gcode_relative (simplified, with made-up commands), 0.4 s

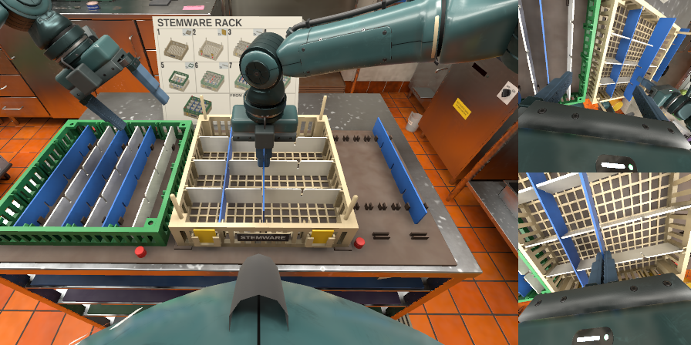R 478 -10 131, 4 0 -100, -1 -100 0, 2. L 525 230 219, 0 -50 -86, 0 -86 50, 110. Base. Head 0 48. Camera 108 0 504, 67 0 -74, 0 -100 0

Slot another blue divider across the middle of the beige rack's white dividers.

T1 G91 G1 X1.5 Y0.5 Z-16.4 A0.0 B1.6 C0.0 S0.0
